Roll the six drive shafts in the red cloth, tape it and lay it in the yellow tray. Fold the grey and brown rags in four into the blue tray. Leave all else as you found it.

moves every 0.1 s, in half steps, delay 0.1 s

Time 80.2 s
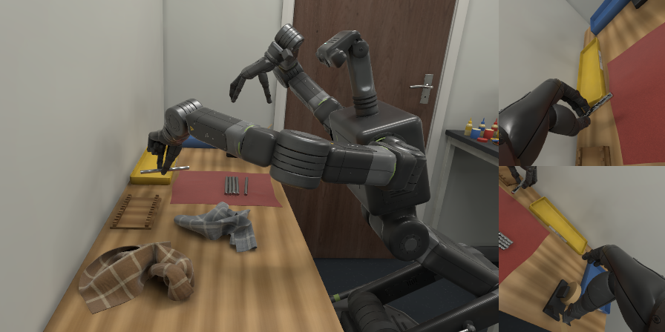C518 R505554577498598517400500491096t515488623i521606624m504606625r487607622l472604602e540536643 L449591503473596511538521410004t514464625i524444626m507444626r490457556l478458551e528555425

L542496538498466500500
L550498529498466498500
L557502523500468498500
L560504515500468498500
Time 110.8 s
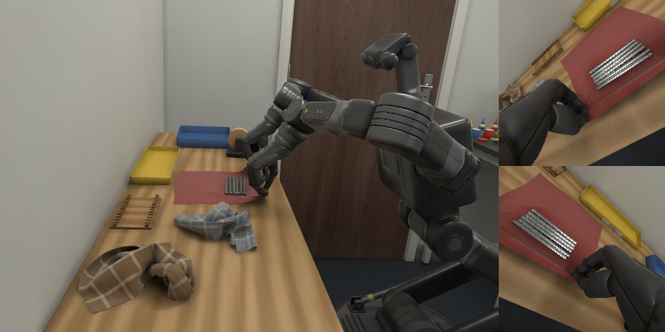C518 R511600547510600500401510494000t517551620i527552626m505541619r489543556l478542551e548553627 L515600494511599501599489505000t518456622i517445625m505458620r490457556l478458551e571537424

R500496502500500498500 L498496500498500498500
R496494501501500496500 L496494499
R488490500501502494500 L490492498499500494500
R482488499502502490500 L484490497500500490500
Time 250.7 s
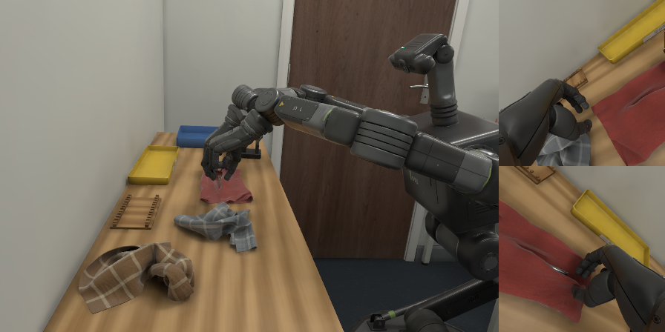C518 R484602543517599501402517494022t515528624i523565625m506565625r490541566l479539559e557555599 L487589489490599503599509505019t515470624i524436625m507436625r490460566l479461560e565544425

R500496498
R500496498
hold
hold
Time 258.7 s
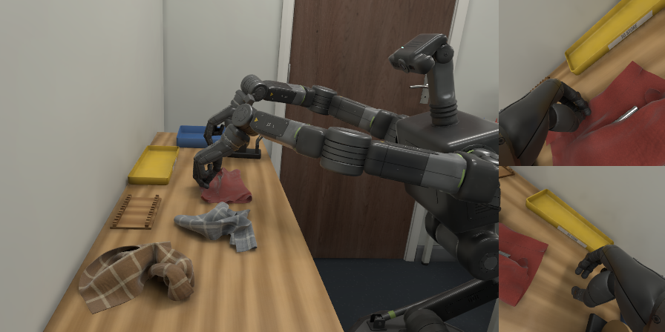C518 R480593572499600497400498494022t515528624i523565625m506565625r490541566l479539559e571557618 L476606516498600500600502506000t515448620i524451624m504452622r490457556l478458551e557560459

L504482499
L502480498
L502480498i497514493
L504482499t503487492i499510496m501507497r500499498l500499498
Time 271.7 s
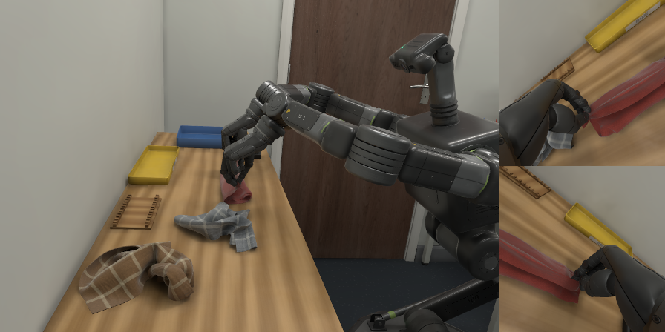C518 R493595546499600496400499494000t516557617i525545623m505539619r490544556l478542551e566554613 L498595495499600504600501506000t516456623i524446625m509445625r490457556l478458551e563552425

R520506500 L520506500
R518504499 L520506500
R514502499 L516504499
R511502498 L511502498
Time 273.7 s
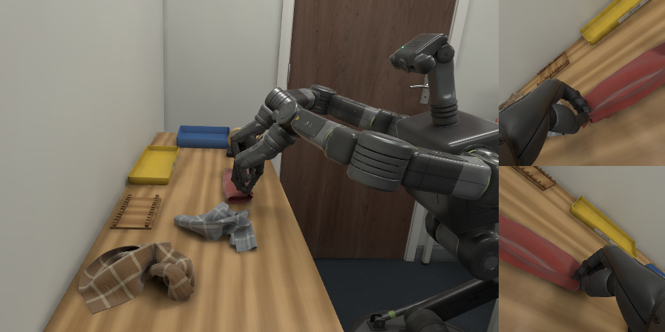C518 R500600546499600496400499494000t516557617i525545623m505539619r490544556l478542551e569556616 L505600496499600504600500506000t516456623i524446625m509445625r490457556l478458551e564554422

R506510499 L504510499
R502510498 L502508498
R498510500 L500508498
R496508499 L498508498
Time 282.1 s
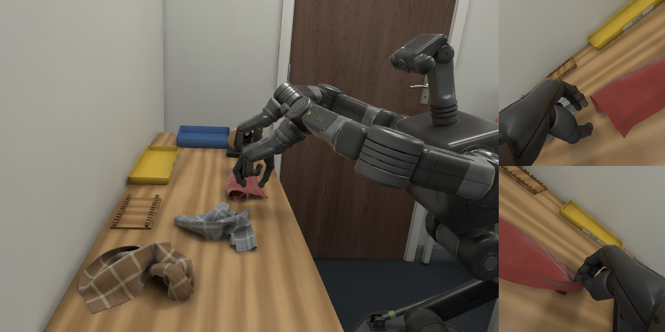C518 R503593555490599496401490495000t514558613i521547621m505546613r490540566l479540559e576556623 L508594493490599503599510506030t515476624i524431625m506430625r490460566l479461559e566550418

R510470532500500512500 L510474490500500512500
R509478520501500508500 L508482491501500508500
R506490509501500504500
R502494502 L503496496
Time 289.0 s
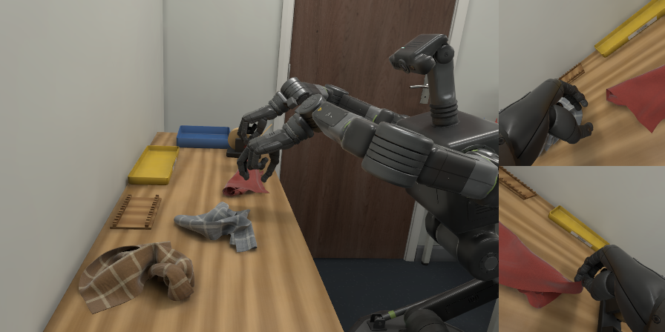C518 R505588561483598496402482495000t514558613i521547620m505545613r490540566l479540559e583557629 L509589491482598503598518506030t515476624i524431625m506430625r490460566l479461559e568548415

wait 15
R504496499496500499500 L503498507500502498500
R504498499492500499500 L503502517499504496500t500492499i500503500m500504499r500500499
R502500500488500498500 L506506532499510494500t500499500i500501500m500502500r500500501
R502500500485502495500 L508510544498514491500t500493499i500503500m500504499r499500500e486500532
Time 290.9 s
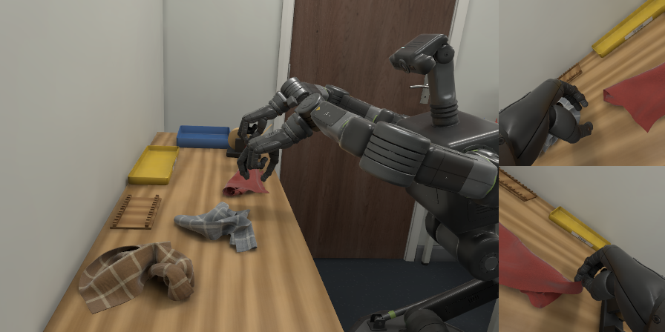C518 R505588561483598492402483496000t514558613i521547620m505545613r490540566l479540559e584557629 L510590494484599503599516504025t515473624i524432625m506432625r490460565l479461559e567548417

R504500501481502494500 L506512554498516487500t501484495i499508498m499508497r500499498l500500498e485498538
R504500501479502492500 L508512558498518487500t500498500i500501500m500501500r500499500l500501500
R504502501481500494500 L508516554498516487500t500506502i500498501m500498502r500500501l500500501
R502500498485500495500t499440509 L509520548499514492500m500495502
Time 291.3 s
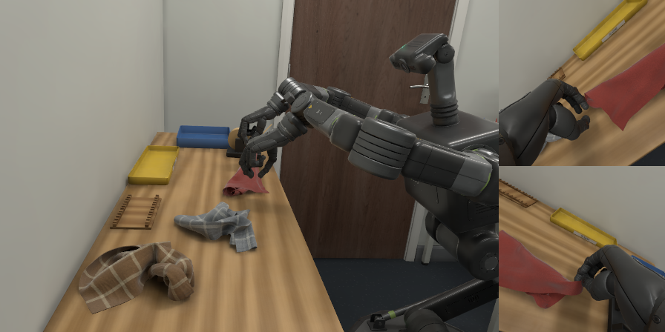C518 R505589561488597479401488499000t514558613i521547621m505546613r490540566l479540559e586559631 L511593505493600503599507492013t516465622i523436624m506437624r490459565l479461559e564548424

R502498498491500496500 L509524538501508494500
R503496496494500499500 L509526530500504498500
L506528521
L505526515500502500500
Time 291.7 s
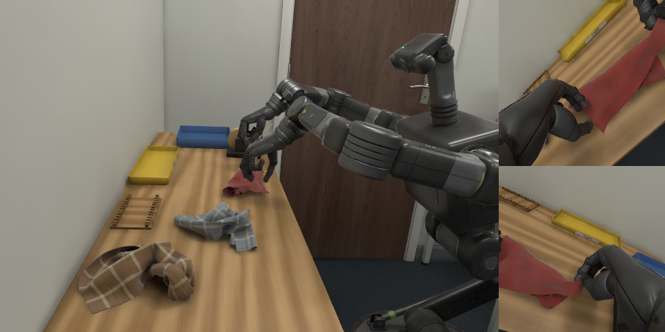C518 R505589561490596473401489500000t514558613i521547621m505546613r490540566l479540559e587560632 L512598513497600503599503486025t515473625i523433626m506433625r490460566l479461560e561551431

L505524507
L502520500
L502514498
L502508498
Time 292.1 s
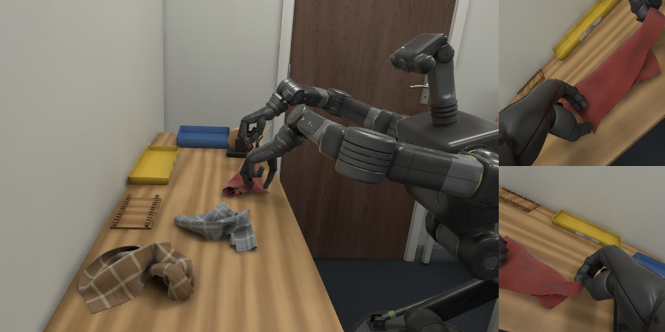C518 R505589561490596473401489500000t514558613i521547621m505546613r490540566l479540559e587561632 L513604515497600503599503486025t515473625i523433626m506433625r490460566l479461560e560554433

hold
hold
hold
hold
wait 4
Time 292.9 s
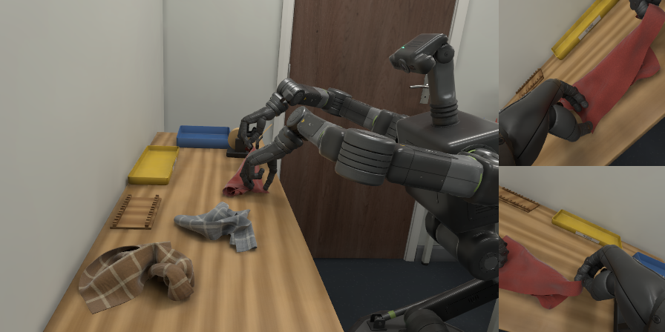C518 R505589561490596473401489500000t514558613i521547621m505546613r490540566l479540559e587561632 L513604515497600503599503486025t515473625i523433626m506433625r490460566l479461560e560555433

hold
hold
hold
hold
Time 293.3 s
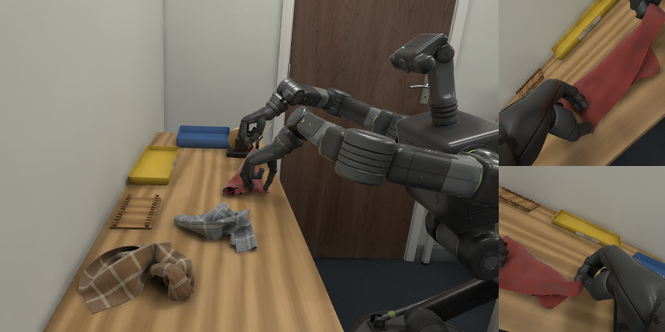C518 R505589561490596473401489500000t514558613i521547621m505546613r490540566l479540559e587561632 L513604515497600503599503486025t515473625i523433626m506433625r490460566l479461560e560555433

hold
hold
hold
hold
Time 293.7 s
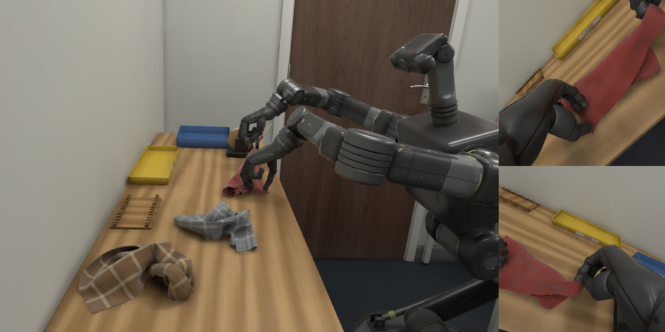C518 R505589561490596473401489500000t514558613i521547621m505546613r490540566l479540559e587561632 L513604515497600503599503486025t515473625i523433626m506433625r490460566l479461560e560555433

hold
hold
hold
hold
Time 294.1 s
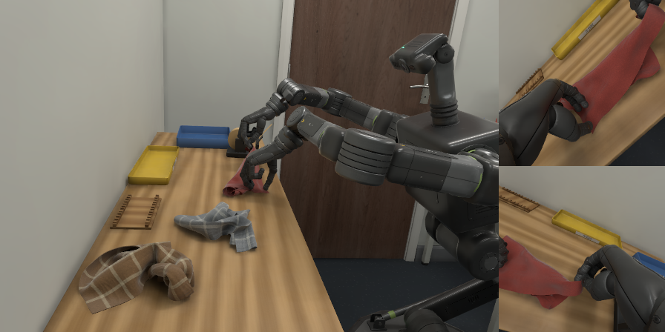C518 R505589561490596473401489500000t514558613i521547621m505546613r490540566l479540559e587561632 L513604515497600503599503486025t515473625i523433626m506433625r490460566l479461560e560555433

hold
hold
hold
hold
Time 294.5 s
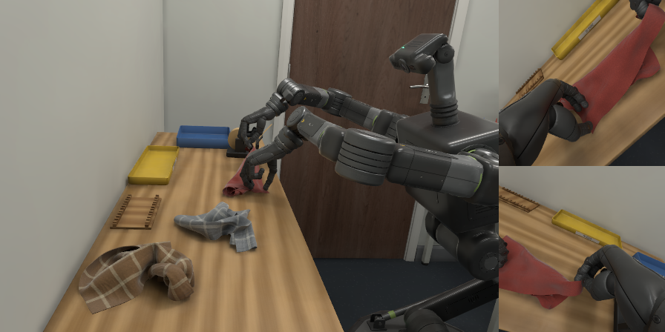C518 R505589561490596473401489500000t514558613i521547621m505546613r490540566l479540559e587561632 L513604515497600503599503486025t515473625i523433626m506433625r490460566l479461560e560555433

hold
hold
hold
hold
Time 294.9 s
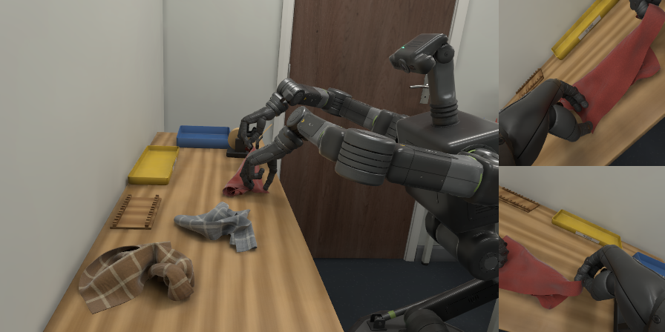C518 R505589561490596473401489500000t514558613i521547621m505546613r490540566l479540559e587561632 L513604515497600503599503486025t515473625i523433626m506433625r490460566l479461560e560555433

hold
hold
L502500498
L502502498
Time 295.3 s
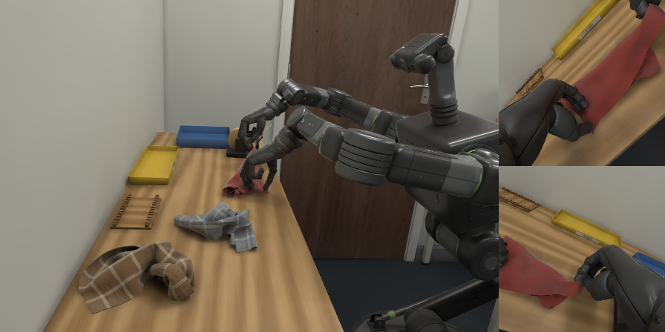C518 R505589561490596473401489500000t514558613i521547621m505546613r490540566l479540559e587561632 L513604515497600503599503486025t515473625i523433626m506433625r490460566l479461560e560555433

L502506498
L502508498e499500504
L502508498
L502506498
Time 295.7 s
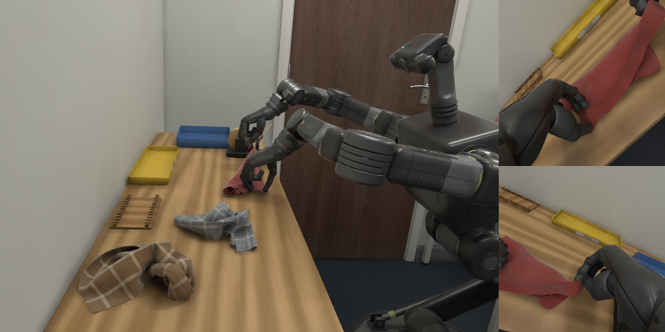C518 R505589561490596473401489500000t514558613i521547621m505546613r490540566l479540559e587561632 L513606515497600503599503486025t515473625i523433626m506433625r490460566l479461560e560555433

hold
hold
Lt500500499
hold
hold
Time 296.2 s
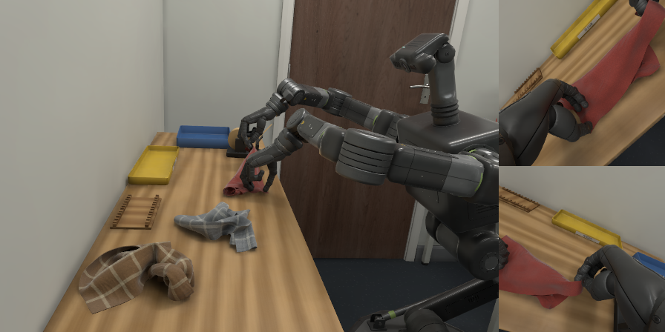C518 R506589561490596473401489500000t514558613i521547621m505546613r490540566l479540559e587561632 L513606515497600503599503486025t515473624i523433626m506433625r490460566l479461560e560555433

hold
L500504498t500497501i500505500m500504501
L498504498
L498504500i500506500m500505500
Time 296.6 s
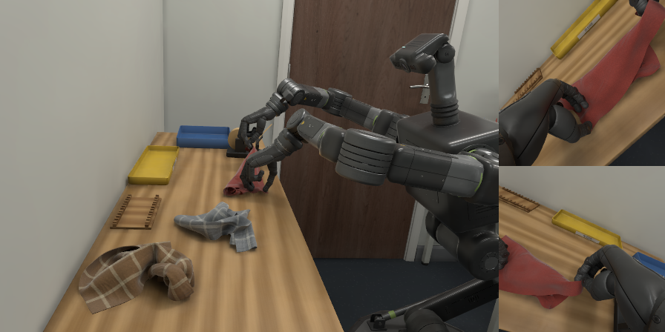C518 R506589561490596473401489500000t514558613i521547621m505546613r490540566l479540559e587561632 L513606515497600503599503486022t515473624i523436626m506435626r490460566l479461560e560555433

L496506499t500495500m500504500
L496506499t501498499i500501499m500502499
L496506497t502485496i499507498m500507497r500500498l500500498
L496506499t503475491i498512496m500512495r500500497
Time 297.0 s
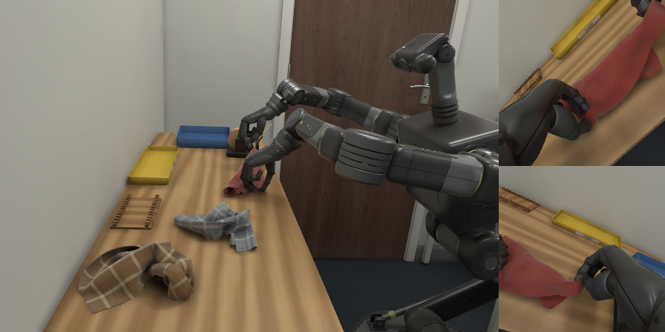C518 R506589561490596473401489500000t514558613i521547621m505546613r490540566l479540559e587561632 L512606515497600503599503486015t515470624i523440625m506439625r490460566l479461560e560555433

L496504499t503474490i498513496m500512495l501500497
Lt502485494i499508497m500507497r500500497
Lt501490496i499506498m500503499r500500497l501499497
Lt501494498i500504499m499501500
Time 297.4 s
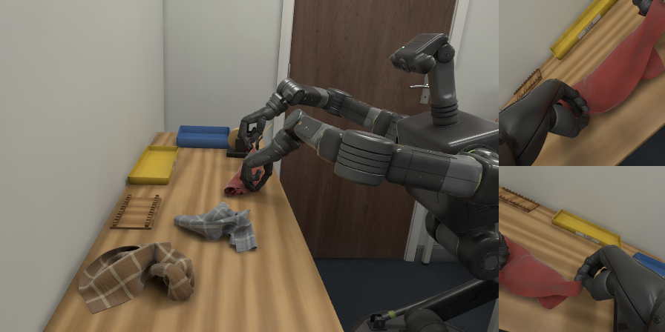C518 R505589561490596473401489500000t514558613i521547621m505546613r490540566l479540559e587561632 L511606515497600503599503486000t516458621i523446624m506447622r490460563l479461557e560556434

Lt500498500i500503500m500500501r500500497l500500498
Lt500500501i500502500l500500498
Lt500501501i500501500m500499501r500499497l500500498
Lt500501501l500499498
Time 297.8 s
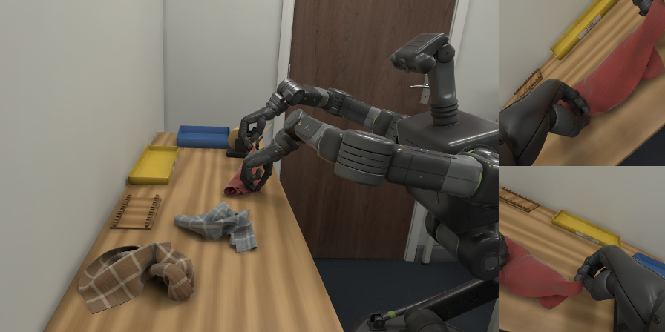C518 R505589561490596473401489500000t514558613i521547621m505546613r490540566l479540559e587560632 L511606515497600503599503486000t516459622i523446625m506446624r490460560l479460554e560556433

Lt500502501m500499501r500498500l500499500
Lt500503501i500500501r500499502l500500502
Lm500499501r500500503
Lr500501503l501501503
L502502498t501493498i499504498m500504498
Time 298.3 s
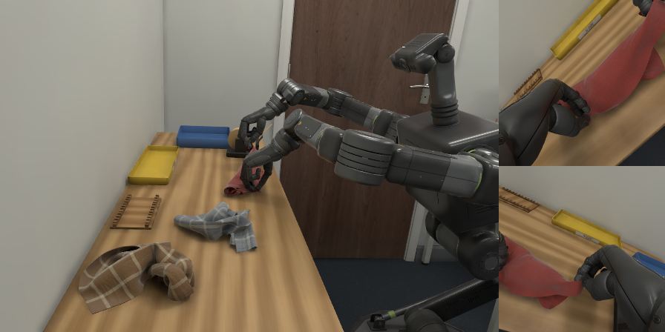C518 R505589561490596473401489500000t514558613i521547621m505546613r490540566l479540559e587560632 L511606515497600503599503486000t516461623i523447625m506446624r490458560l478459555e560556434

Lt502481492i498510495m499510495r499500500l501500500
Lt504470485i497515493m499514492r500499498l500500498
Lr500500497
Li496515493r500499497l500500498
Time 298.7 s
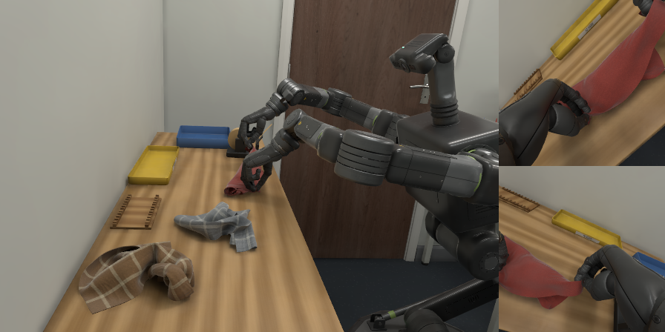C518 R505589561490596473401489500000t514558613i521547621m505546613r490540566l479540559e587561632 L511606515497600503599503486000t515458622i524447625m505450623r490459561l479460555e560556434

L504500499i495515493m500511494r500499497l500499498
Li495516493l500499498
Lr500499498l500499498
Lt505473485i497517492m498511494
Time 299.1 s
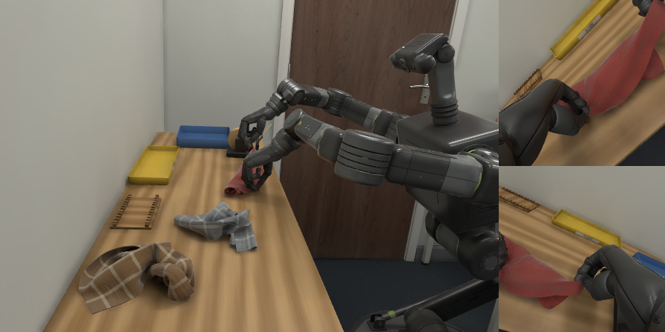C518 R505589561490596473401489500000t514558613i521547621m505546613r490540566l479540559e587561632 L511606515497600503599503486000t515457622i521446625m507450623r490458557l478459552e560556433

Li499518492l500499499
Lt505472485m498512494
Li497518492r499499499
hold
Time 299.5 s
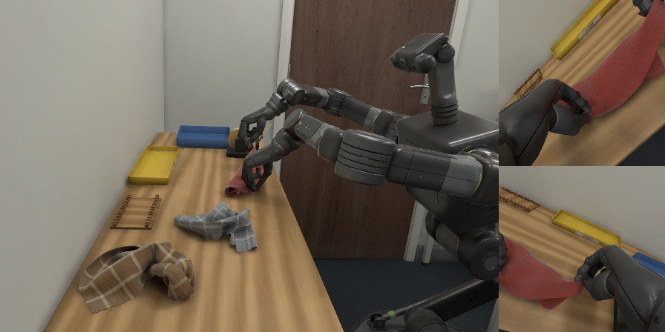C518 R505589561490596473401489500000t514558613i521547621m505546613r490540566l479540559e587560632 L511606515497600503599503486000t516457622i525448625m506451623r490457556l478458551e560556433

hold
Lt505472485
Li498518492
hold
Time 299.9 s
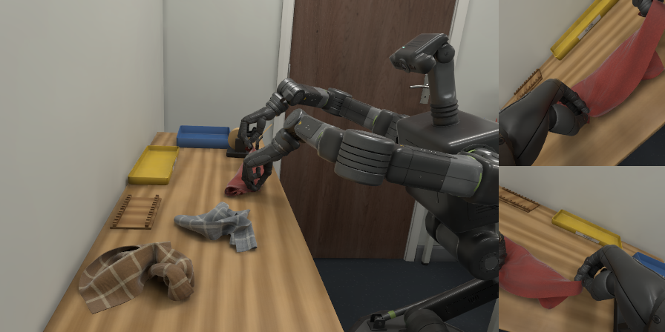C518 R505589561490596473401489500000t514558613i521547621m505546613r490540566l479540559e587560632 L511606515497600503599503486000t514457622i521447625m504452623r489457556l478458551e560556433

hold
Li493515493m500512493
L502500498t504472485
L500498498
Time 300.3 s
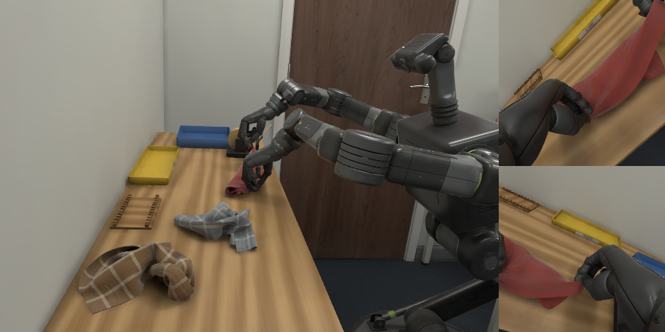C518 R505589561490596473401489500000t514558613i521547621m505546613r490540566l479540559e587560632 L511606515497600503599503486000t515457622i528450625m506451623r489457556l478458551e560556433

L499494496502502500500t504471485
Rt499441509 L497488493502504498500
L498482489502506498500
L496478489502508500500i492514493
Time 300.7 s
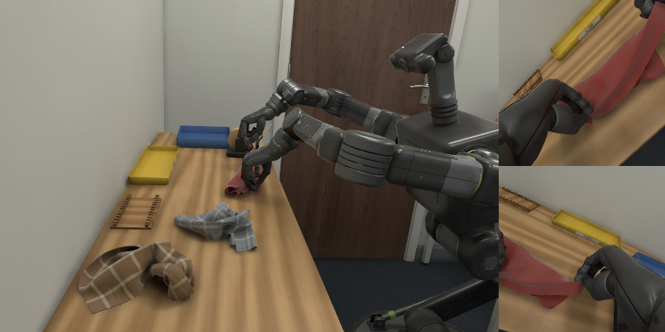C518 R505589561490596473401489500000t514558613i521547621m505545613r490540566l479540559e587561632 L510605515498600504599503484000t516456622i528450625m507451624r489457556l478458551e560556432

L496478489502508500500m498514492
Rt499440509 L496480491502506498500i493516493
L497484493502504498500i496519491
L499490494502504498500
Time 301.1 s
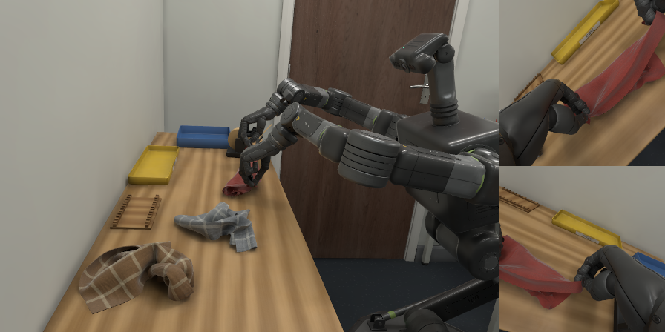C518 R505589561490596473401489500000t514558613i521547621m505545613r490540566l479540559e587560632 L509601513499600505598502479000t513456623i522448626m506449625r489457556l478458551e561555430

Rt499440510
L501496496i494516492
Rt499439510 Lt505471484
hold
